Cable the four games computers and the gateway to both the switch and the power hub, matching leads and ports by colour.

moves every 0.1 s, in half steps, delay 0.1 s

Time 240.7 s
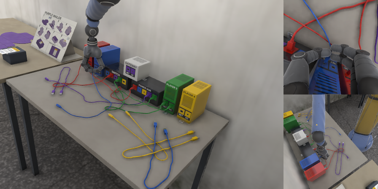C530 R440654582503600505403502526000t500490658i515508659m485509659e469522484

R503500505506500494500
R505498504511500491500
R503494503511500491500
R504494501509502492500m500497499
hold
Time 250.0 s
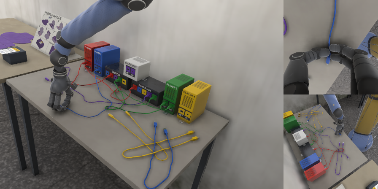C530 R418665491500600500464500407000t500487658i515505659m485509659e495517445

R498464499t500506497i500496498m500495498e506480495
R498460499t500503499i500497499m500497500
R498462499t500502500i500498500m500498500
R498470499t500502499
R499478497i500498499
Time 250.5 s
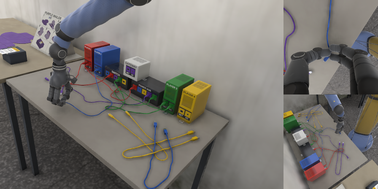C530 R418657491500600500464500407000t500489658i515505660m485507660e497512443

R497486497
hold
R498498499
hold
hold
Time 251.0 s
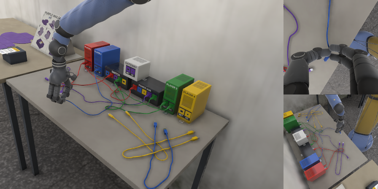C530 R418654491500600500464500407000t500489658i515505660m485507660e497511443

hold
R508492500501506498500
R522484505503514499500
R543474511503526497500
R562464515506538495500
R579460521508548496500
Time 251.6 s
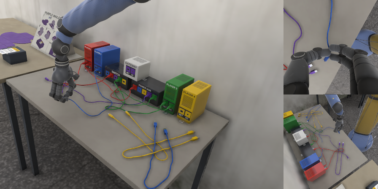C530 R423652492501600501455502411000t500489658i515505660m485507660e499509439

R593462525508556496500
R600472527509558497500
R602482528509558497500
R602490528511558497500
R604496530511558497500
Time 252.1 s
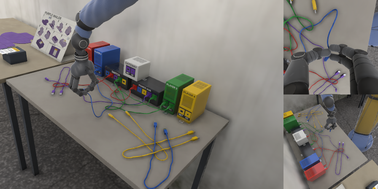C530 R447644499505600507419508442000t500489658i515505660m485507660e505501425

R606500529511558497500
R604504528513558498500
R605508527515558500500
R600514527515554500500
R590520528513548500500
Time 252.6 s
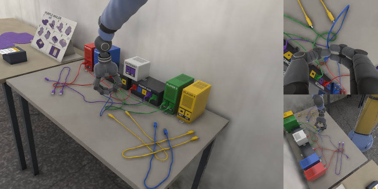C530 R475646507511599512401512492000t500489658i515505660m485507660e507498416

R577526528511540499500e498506514
R555528524508526500500
R537522522506514500500
R519516512
R508510507
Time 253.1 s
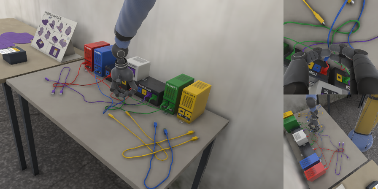C530 R494653514514598516403510523000t500489658i515505660m485507660e506499418

hold
hold
R498496499
hold
hold
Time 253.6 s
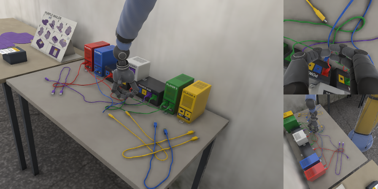C530 R495654516514598516403510524000t500489658i515505660m485507660e506500420

R499496497
hold
hold
hold
R506496506
R514496517497500501500
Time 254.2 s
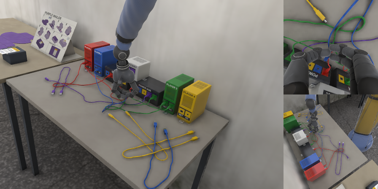C530 R495654516514598516403510524000t500489658i515505660m485507660e506500420

R526498531497500503500
R532498539497500503500
R532498537497500501500
R528496532497500501500
R518498522
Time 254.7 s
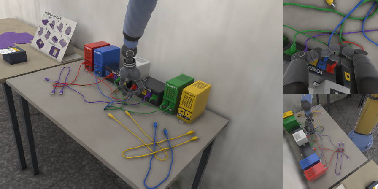C530 R503655524512598514403509523000t500489658i515505660m485507660e504502425

R510498514
R506498508
R504498508503500497500
R505498506506500494500
R505498506509500492500t500503499
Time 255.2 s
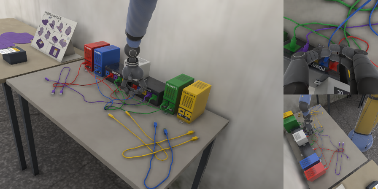C530 R506655528513598514403509523000t500489658i515505660m485507660e503503428

R505498506509502492500
R503496505508502494500
hold
hold
R503494505503500499500
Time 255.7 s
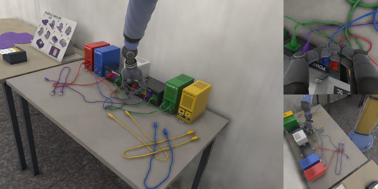C530 R506655528517597519404512524000t500490658i515505660m485508661e504503426

Rt500503498i500496498m500495498
hold
hold
Rt500505497i500495498m500494497
hold
